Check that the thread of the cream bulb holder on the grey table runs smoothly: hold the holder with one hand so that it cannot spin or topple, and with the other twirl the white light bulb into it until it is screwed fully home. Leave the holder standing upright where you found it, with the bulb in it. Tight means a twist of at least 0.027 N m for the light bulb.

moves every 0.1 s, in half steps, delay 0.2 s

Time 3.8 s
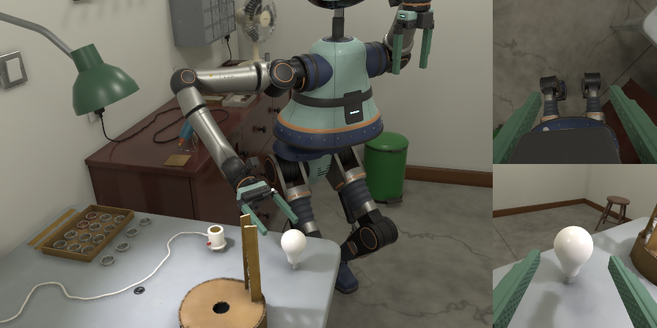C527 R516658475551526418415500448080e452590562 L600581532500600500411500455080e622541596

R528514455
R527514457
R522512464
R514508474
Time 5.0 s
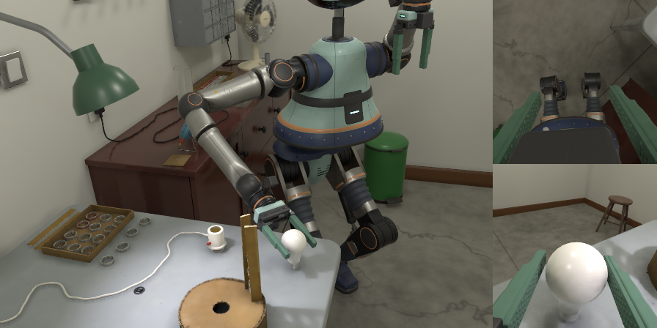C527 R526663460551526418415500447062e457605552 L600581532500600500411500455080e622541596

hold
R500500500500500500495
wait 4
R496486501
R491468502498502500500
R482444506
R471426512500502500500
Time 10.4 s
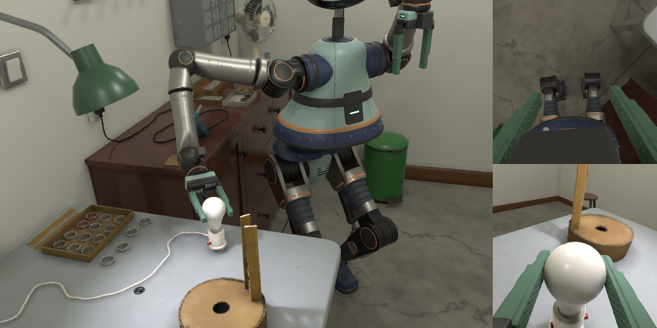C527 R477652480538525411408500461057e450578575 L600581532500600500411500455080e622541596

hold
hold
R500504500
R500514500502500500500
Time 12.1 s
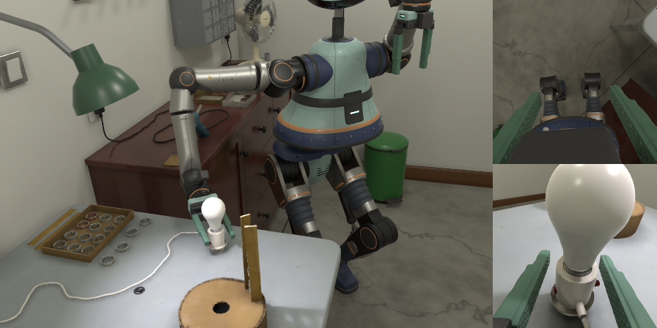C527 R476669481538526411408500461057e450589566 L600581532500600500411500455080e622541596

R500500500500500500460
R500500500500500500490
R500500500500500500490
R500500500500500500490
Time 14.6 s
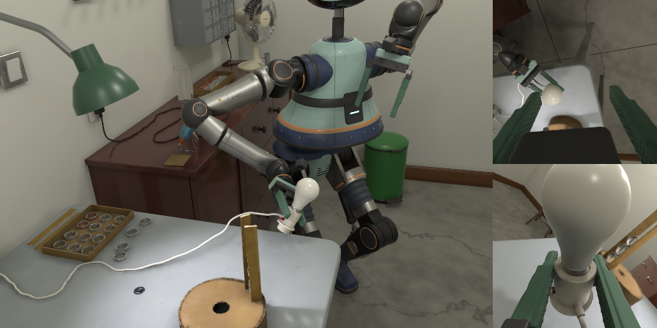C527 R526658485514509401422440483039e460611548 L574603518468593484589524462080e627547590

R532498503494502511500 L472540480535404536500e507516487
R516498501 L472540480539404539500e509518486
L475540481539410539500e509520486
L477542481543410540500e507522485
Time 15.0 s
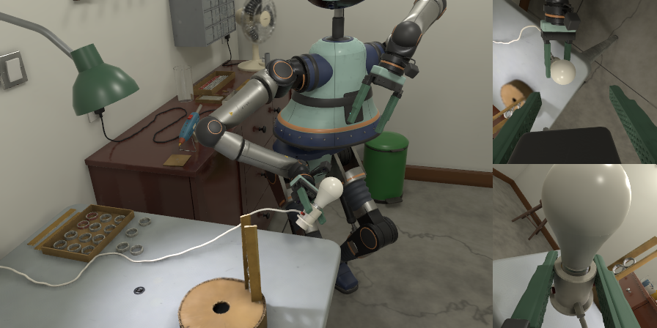C527 R538657486511503401430429491039e469620541 L568612513458588479580547536080e629551587

L479542481547412540500e508524483
L479542483548414543500e506524483
L479546483552416546500e508530481
R500500500500500502500 L481546482554420544500e506532481
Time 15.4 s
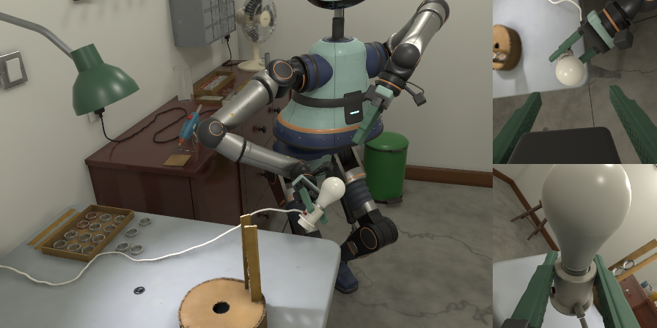C527 R538657486511502401430429491039e470621541 L563620509448581474523543587080e630556584

L483544482556422544500e504532480
L487540485551432541500e510536482
L490536488546442536500
L494524491533460527500
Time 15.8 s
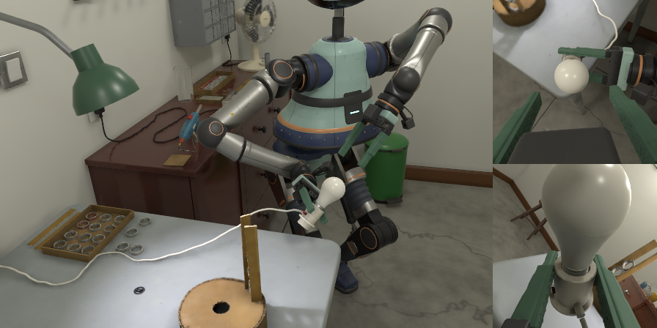C527 R538657485511502401431428491039e470621541 L559630505439574470458502591080e631562580

L497514495521476517500
L500508498511488508500
hold
hold
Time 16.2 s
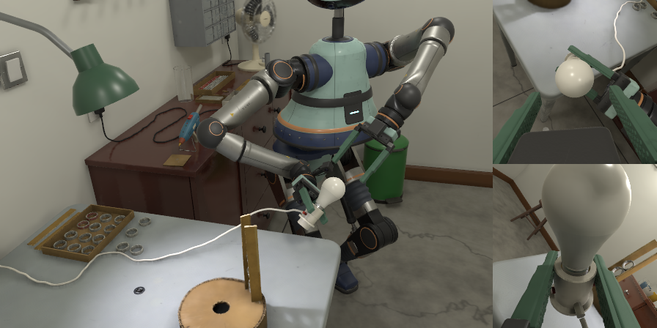C527 R538657486511502401431428491039e470621541 L557636503434568468435469569080e633568577

hold
L491506496
L480516490
L465530482
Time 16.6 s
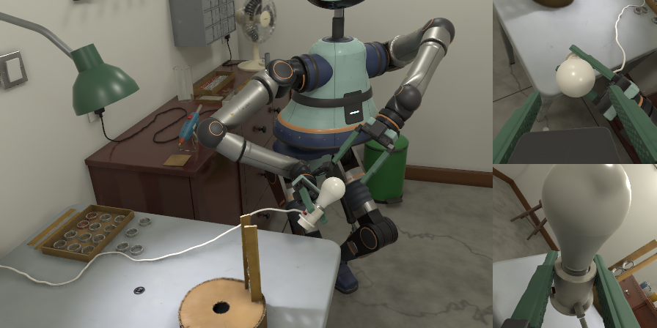C527 R538657485511502401431428491039e470621541 L557636503434568468434467567080e633568577

L457538479
L455542480e461550482
L457540481500500500493e471560484
L464534484e485564485
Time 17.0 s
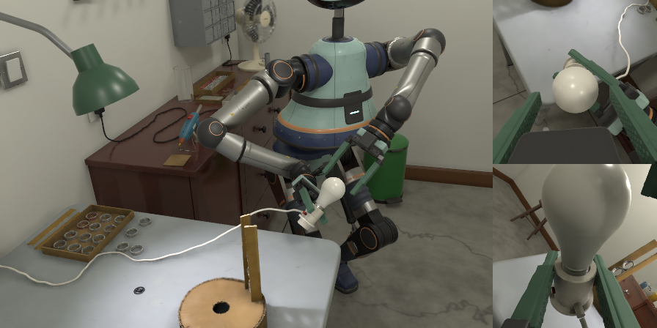C527 R538657485511502401431428491039e470621541 L549643499434568468434467568080e626574574

L476524489e498558489
L489512494e503536495
hold
hold
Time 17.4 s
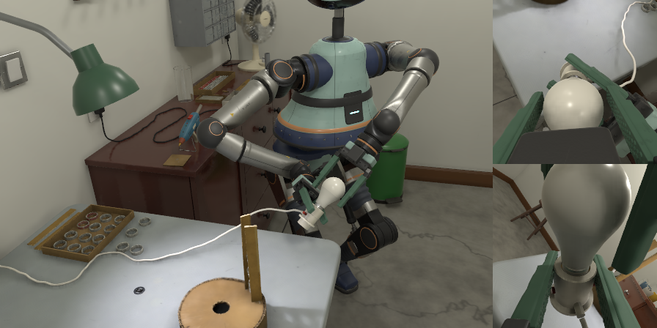C527 R538657486511502401431428491039e470621541 L543650496434568469434467568073e622587570

hold
hold
L500500498500500500481
hold
L500502500
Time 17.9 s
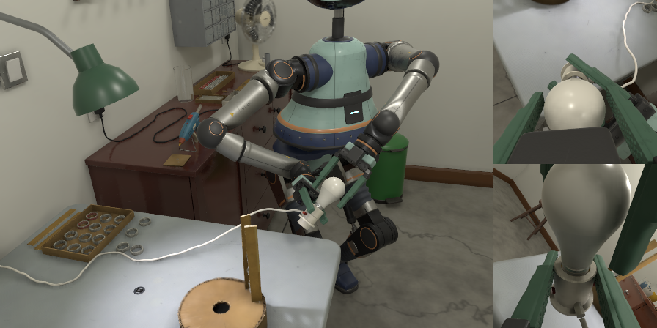C527 R538657485511502401431428491039e470621541 L543650496434568468434467567073e623589570

hold
L500500500496502497500
L500500500485516493500
L500500500468532485494
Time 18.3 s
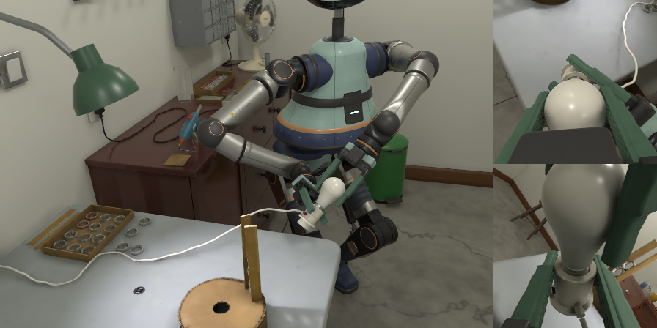C527 R538657485511502401431428491039e470621541 L543650495434568468434467568058e622589570

L500502500452550478500
L500502500437564470500
L500502500431570467500
L500500500431572467500
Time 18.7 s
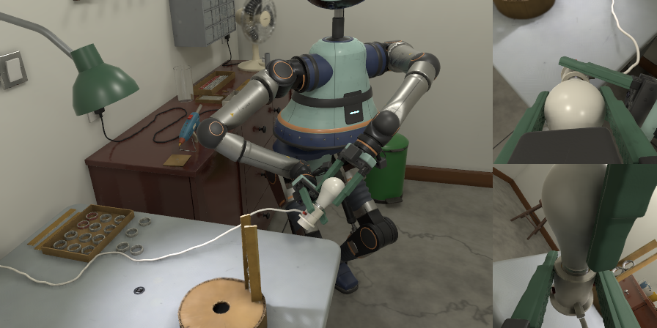C527 R538657485510502401431428491039e470621541 L543650495434568468455497589058e623590570

L500500500429572467500
L500502500428574464500
L500502500428574464500
L500502500430574465500
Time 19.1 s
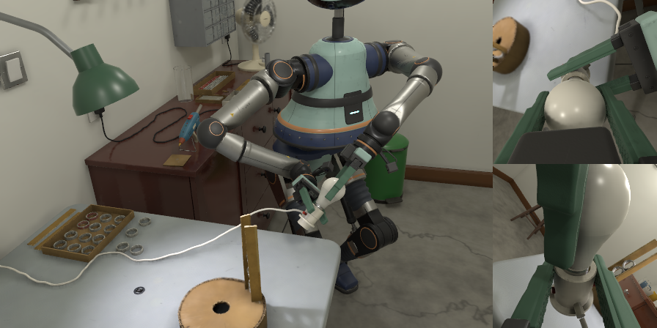C527 R538657485510502401431428491039e470621541 L543650495434568468510550586058e625594570

L500502500431572467500
L500502500430574465500
L500502500430572465500
L500502500430572465500
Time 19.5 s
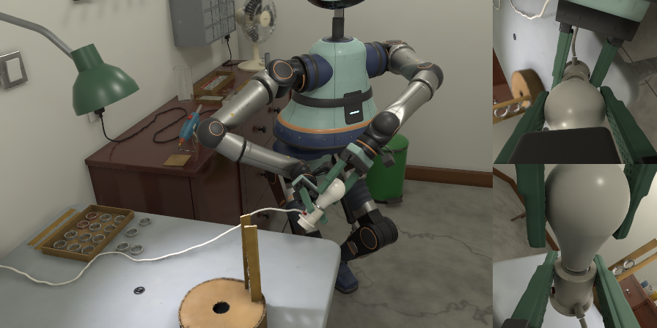C527 R538657485510503401430429491039e470621541 L542650495433567468560574530058e626598570

L500502500430572465500
L500502500430572463500
L500502500428572462500
L500502498428570462500
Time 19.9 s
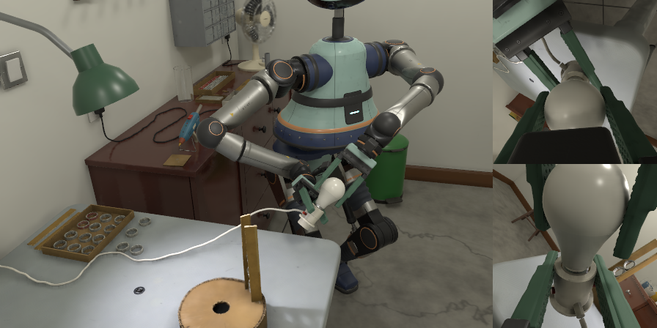C527 R538657485511502401430429491039e469621541 L543650495433567469573553457058e627602570

L500502498428570464500
L498500498427570466500
R500500502 L498500498427572466500
L498500500427572466500
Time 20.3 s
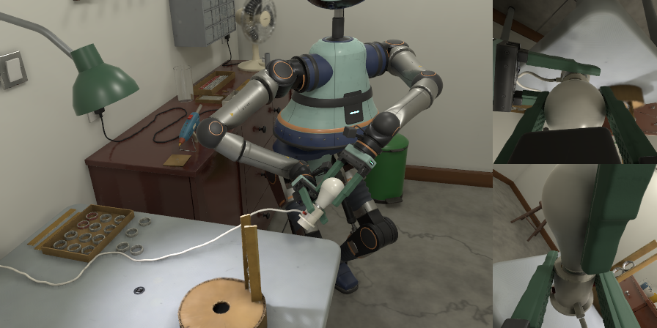C527 R538657485511502401430429491039e469621541 L543650495434568469542499409058e627604570

L498500500429572467500
L498500500427574466500
L498500500429572467500
L498500500429572467500
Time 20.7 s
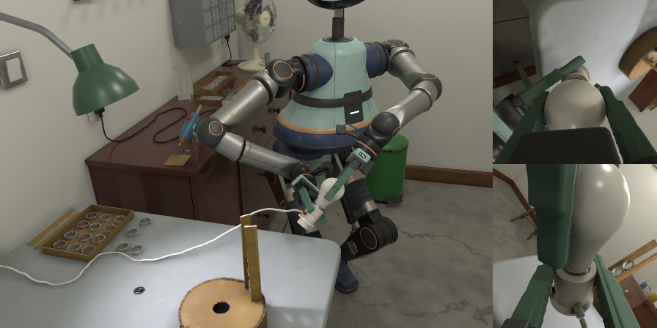C527 R538657486511502401431428491039e469621541 L543650495434568468485447417058e627606570

L500500502428574464500
L500500502431572467500
L500502502445558472500
L500502500461542480510
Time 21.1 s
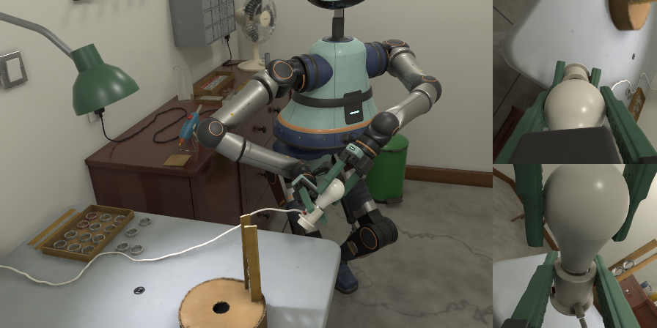C527 R538657486511502401430429491039e469621541 L542650495434568468437426475058e627608570

L500502500478524487500
hold
hold
L500498500502496500500
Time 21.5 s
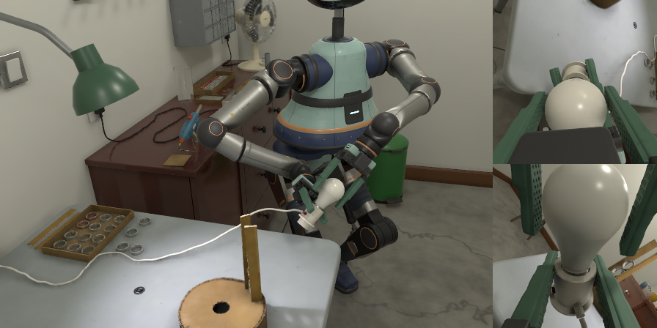C527 R538657486511502401431428491039e469621541 L542650495434568469426433510068e626609570

L500500500515484507500
L500500500530468514500
L500500500550450525500
L500500500563434532500
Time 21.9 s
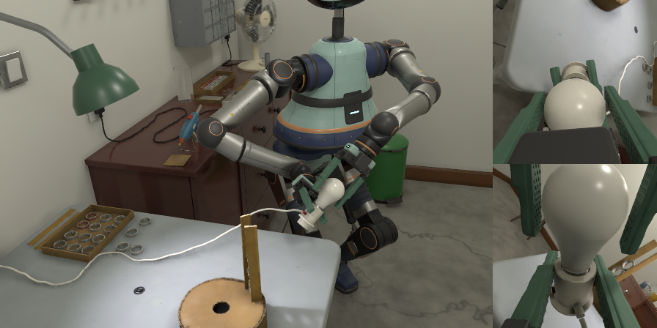C527 R538657486511502401431428491039e470621541 L542650495434568468428430499068e626609570

L500500500571428533500
L500500500571428533500
L500500500573426534500
L500500500573426534500
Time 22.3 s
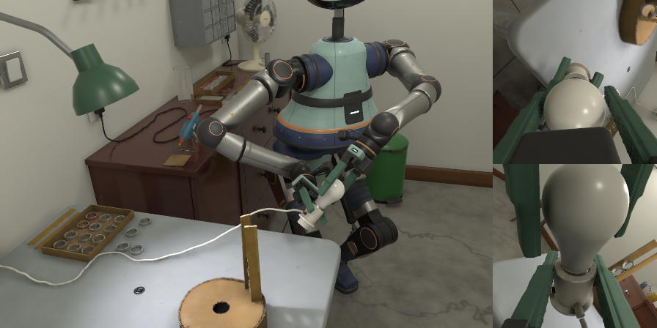C527 R538657486511502401431428491039e470621541 L542650495434568468461432438068e627608570

L500498500572424536500
R500500500 L500500500571426533500e500482498
L502500500573426534500
L500498500571426533500
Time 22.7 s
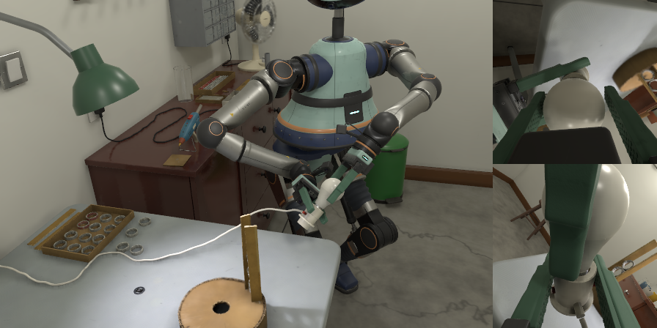C527 R538657486511502401431428491039e470621541 L542650495434568468519474405068e627606570

L500500500570426535500
L500500500570426535500
L502500500573426534500
L500500500573426534500
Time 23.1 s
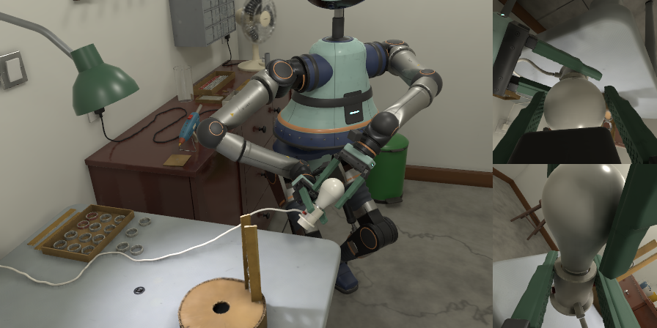C527 R538657486511502401431428491039e470621541 L542650495434568468566531431068e627603570

L500500500572426536500
L500500500570426535500
L500500500573426534500
L500498500573428534500
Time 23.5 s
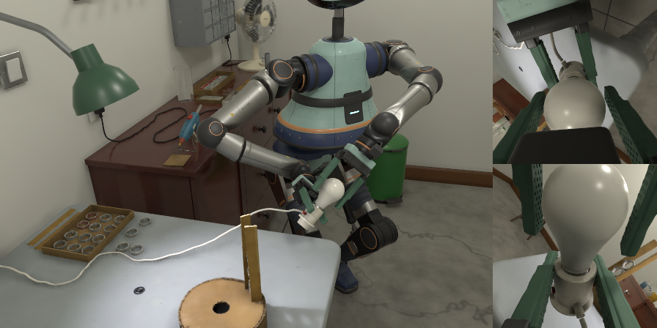C527 R538657486511502401431428491039e470621541 L542650495434568468571570500068e626601570

L500500500573426534500
L500500500573424534500
L500500500571426533500
L500500500572426536500
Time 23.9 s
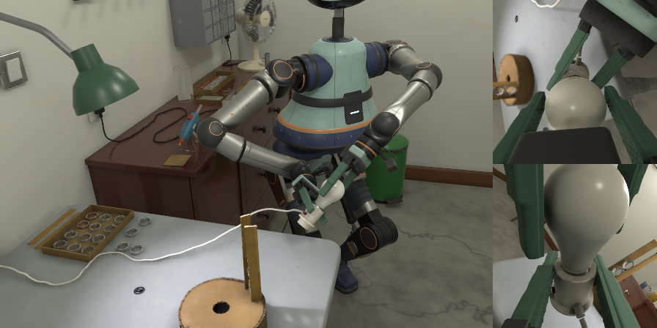C527 R538657486511502401431428491039e470621541 L542650495434568468534565568068e626598570

L500500500571428533500
L500500500571428533500
L500498500573426534500
L500500502569430533500
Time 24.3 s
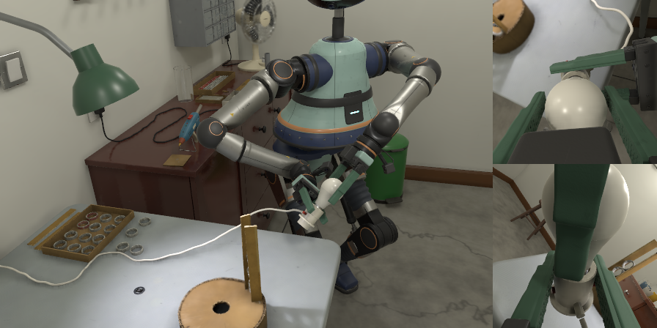C527 R538657486511502401431428491039e470621541 L542650495434568468474520595068e624594570

L500498500557440528500
L500500500541458519500
L500500500522478511500
L500500500507492504500
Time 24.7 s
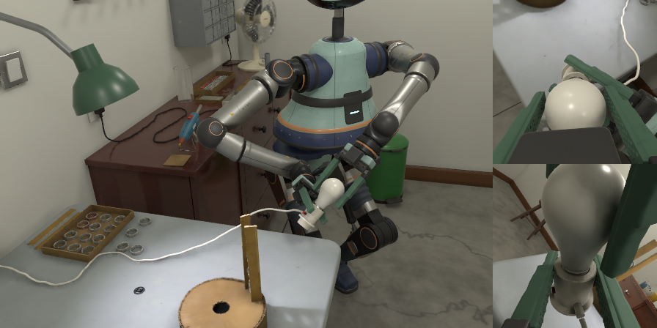C527 R538657486511502401431428491039e470621541 L542650495434568468435470570068e623591570

hold
L500500500500500500486
hold
hold
hold
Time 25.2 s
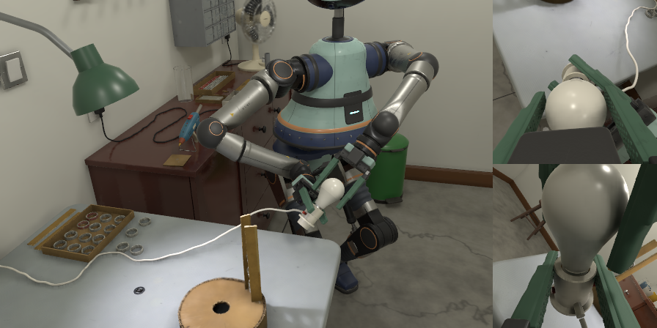C527 R538657486511502401431428491039e470621541 L542650495434568468432463563068e622590570

hold
hold
hold
hold
hold
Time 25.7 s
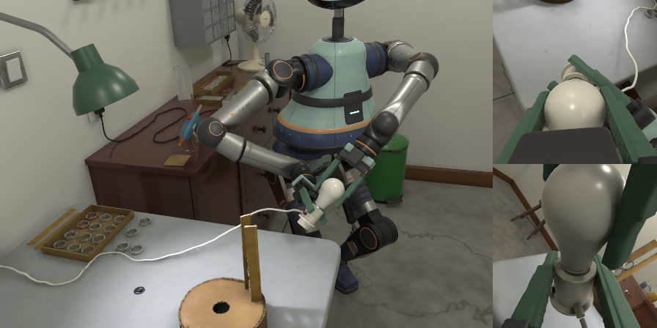C527 R538657486511502401431428491039e470621541 L542650495434568468432463563057e622590570

L502500500500500500496
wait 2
L500500500486516491500
L500500500467534483500
L500500500450552475500
L500500502437566470500
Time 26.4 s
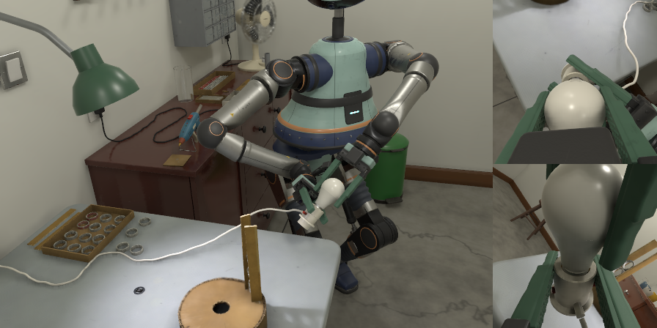C527 R538657486511502401431428491039e470621541 L542650495434568468436471571057e622590570

L500502502429572467500
L500502502429574467500
L500502500427576466500
L502502500429574467500
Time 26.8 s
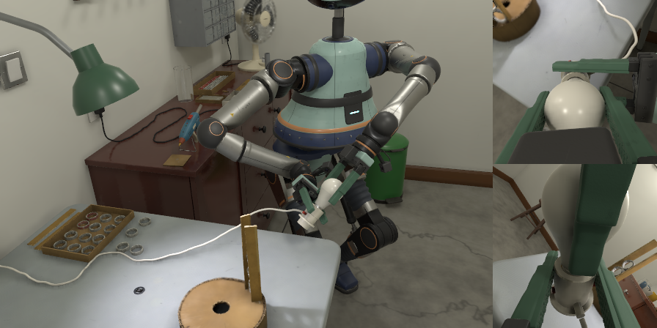C527 R538657486510502401431428491039e470621541 L542650495434568468477523595057e624593570

L502500502429574467500
L502502502430572465500
L500502502430574465500
L502502502430574465500
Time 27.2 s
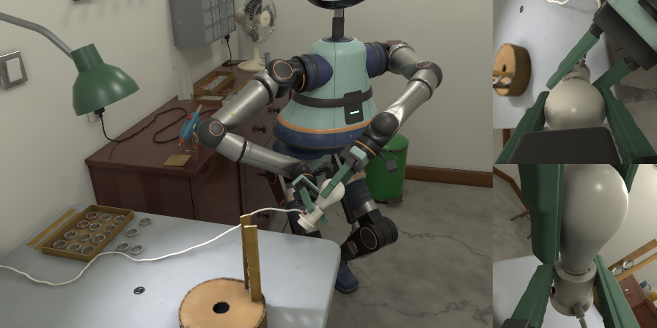C527 R538657486510503401431428491039e470621541 L542650495434567468536567565057e626597570

L502502502428576462500
L502504502428576462500
L500504500428576462500
L500504500428574464500
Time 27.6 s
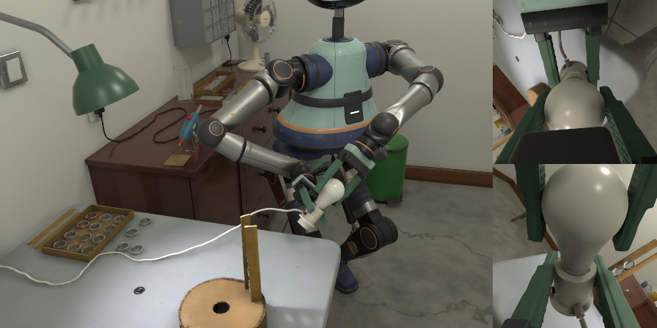C527 R538657486511502401430429491039e470621541 L542650495434567468572569496057e627600570

L500502500430572465500
L500502500430572465500
L500502498428572464500
L500502498426574464500
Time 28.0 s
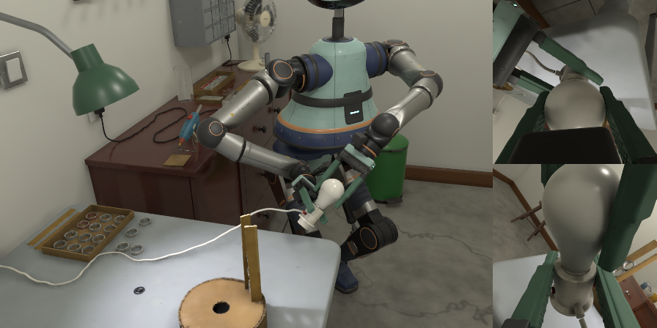C527 R538657486511502401431429491039e469621541 L542651495433568468564529429057e627604570

L500502498428574464500
L500500500428574464500
L500500500427574466500
L498500500427574466500
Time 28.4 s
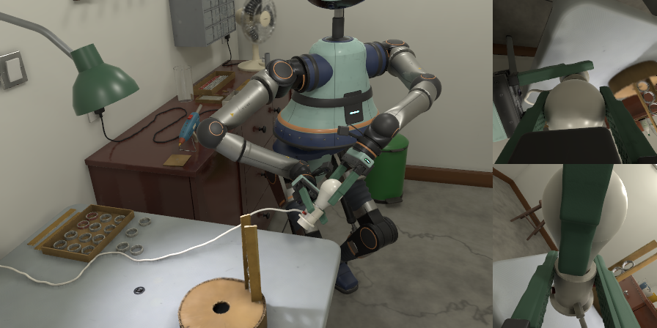C527 R538657486511502401431428491039e470621541 L542651495434568468515471406057e626606570

L498500500430574465500
L498500502428576464500
L500500502430574465500
L500502502432572465500
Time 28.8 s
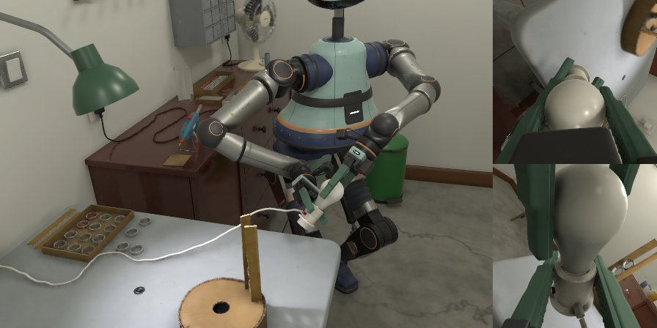C527 R538657486510503401430429491039e470621541 L542651495434568468458431441057e626608570

L500502502443560470500
L500502502460544477511
L500502502480524488500
hold
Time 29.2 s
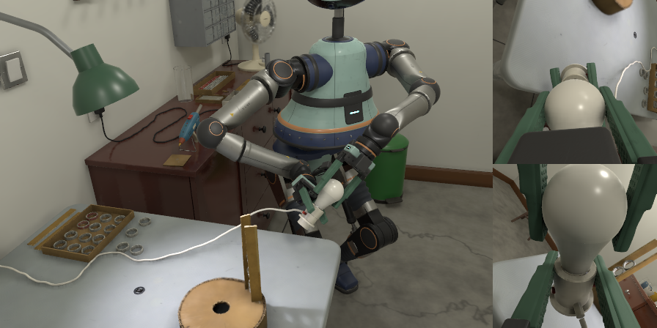C527 R538657486511502401430429491039e470621541 L542650495433567468428430503057e626609570

hold
L500498498502496500500
L500500500513484505500
L502500502528470512500
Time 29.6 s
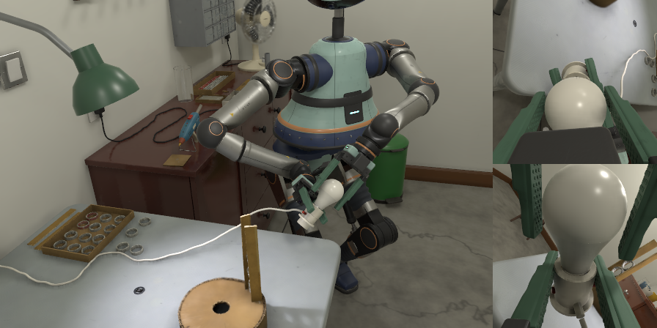C527 R538657486511502401431428491039e470621541 L542651495434568469426433511068e625610570

L502500500545454522500
L500500500559440529500
L500500500565432532500
L500500500565432532500
